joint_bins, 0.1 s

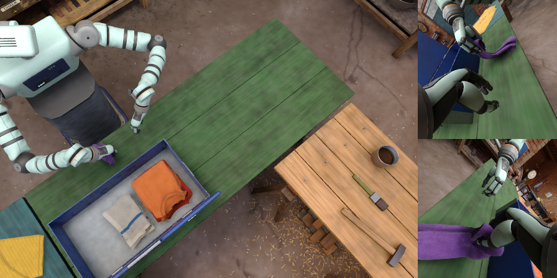R joints 67 25 -30 93 98 -103 14, 537 6 92, 0 0 -100, 23 97 0, 3, tips 14 25 106, 17 42 105, 3 41 106. L joints 51 63 -29 115 105 -81 13, 499 180 77, 0 0 -100, -48 88 0, 24, tips 13 -21 104, 18 -58 106, 3 -58 105. Torso joints 158. Base. Camera 1084 82 1470, -23 21 -95, 63 77 2

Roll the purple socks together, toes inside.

126 126 129 128 124 132 126 0 128 128 128 128 128 128 128 128 128 127 129 129 128 129 128 127 76 128 128 128 128 128 128 128 128 128 128 128 128 128
